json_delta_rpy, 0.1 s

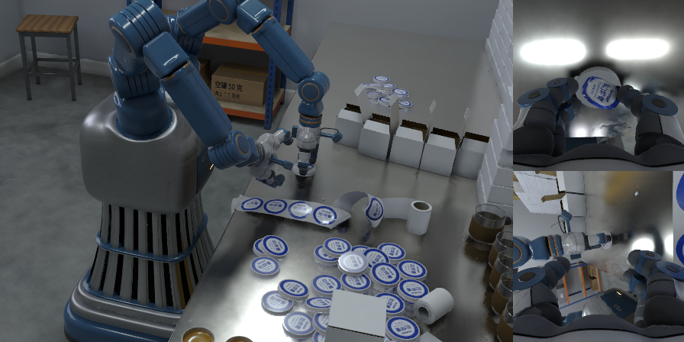R 436 -245 117, 38 82 -44, -19 -39 -90, 70, tips 0 -47 115, 15 45 117, -15 45 117. L 481 -76 29, 0 0 -100, 2 -100 0, 46, tips 0 35 116, 15 -34 118, -15 -34 118. Camera 639 -1519 803, -17 85 -49, 97 23 6

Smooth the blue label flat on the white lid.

{"left": {"grip": 0.37}}
